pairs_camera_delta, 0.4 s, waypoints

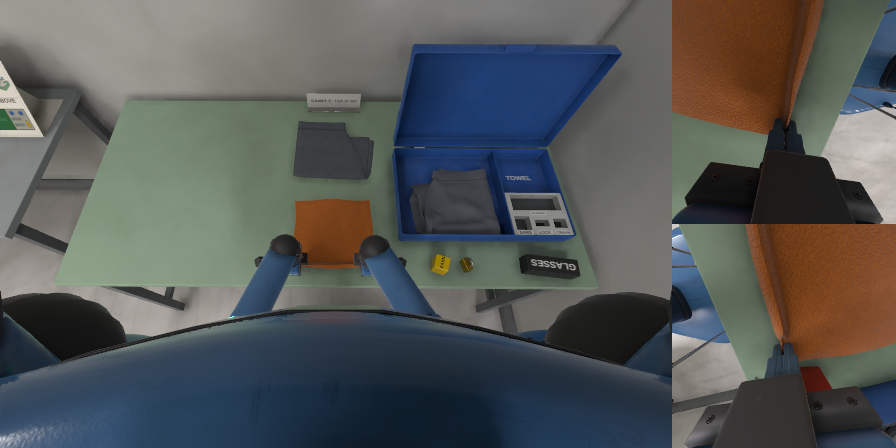R 98 135 984, 0 31 95, 0 -95 31, 3. L -129 133 985, 0 31 95, 0 95 -31, 6. Base. Head 0 66. Camera 967, 0 -41 -91

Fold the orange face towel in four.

R: position x=-5 y=-17 z=-27 rotation rx=+0.9 ry=+0.0 rz=+0.0 grip=-3 | L: position x=-6 y=-17 z=-28 rotation rx=+0.8 ry=-0.4 rz=+0.2 grip=+1 | base forward=+0 left=+0 turn_left=+0.0 | head pan=+0.1 tilt=-0.1
